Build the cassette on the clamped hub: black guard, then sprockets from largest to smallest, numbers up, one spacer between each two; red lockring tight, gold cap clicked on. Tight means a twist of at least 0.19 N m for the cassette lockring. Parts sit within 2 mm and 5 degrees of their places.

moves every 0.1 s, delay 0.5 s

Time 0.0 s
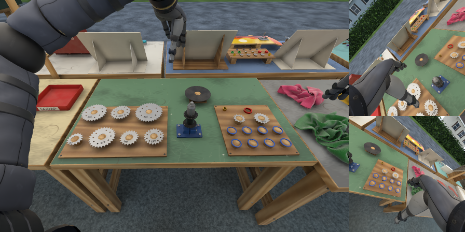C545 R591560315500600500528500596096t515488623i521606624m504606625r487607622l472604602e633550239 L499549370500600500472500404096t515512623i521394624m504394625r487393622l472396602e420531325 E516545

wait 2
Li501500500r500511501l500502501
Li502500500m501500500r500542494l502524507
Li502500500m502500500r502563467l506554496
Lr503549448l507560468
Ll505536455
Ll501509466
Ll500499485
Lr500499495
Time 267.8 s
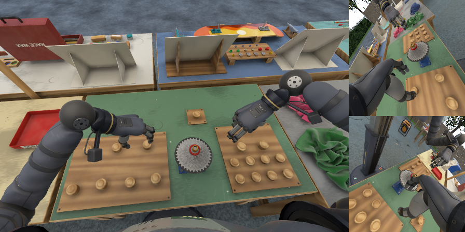C555 R561625317499600501409499458060t515509624i524584625m506584625r490540566l479539559e628575267 L466624308500600500407500464059t515491624i524416625m506416625r490459566l479461560e395616253 E495555

hold
hold
hold
hold
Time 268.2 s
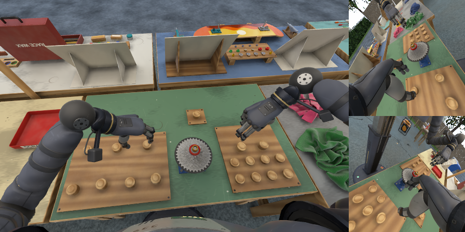C555 R566624318500600501409500458060t515509624i524584625m506584625r490540566l479539559e629573266 L466624308500600500407500464059t515491624i524416625m506416625r490459566l479461560e395616253 E495555

hold
hold
hold
hold
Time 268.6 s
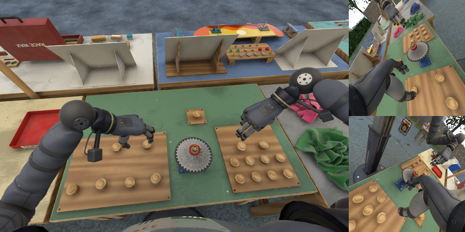C555 R566624318500600501409500458060t515509624i524584625m506584625r490540566l479539559e628573266 L466624308500600500407500464059t515491624i524416625m506416625r490459566l479461560e395616253 E495555

hold
hold
hold
hold
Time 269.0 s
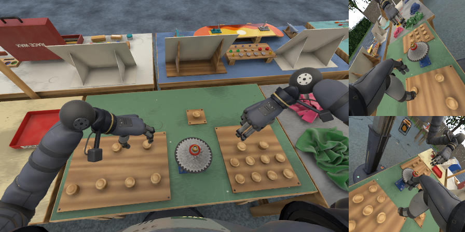C555 R566624318500600501409500458060t515509624i524584625m506584625r490540566l479539559e628573266 L466624308500600500407500464059t515491624i524416625m506416625r490459566l479461560e395616253 E495555

done
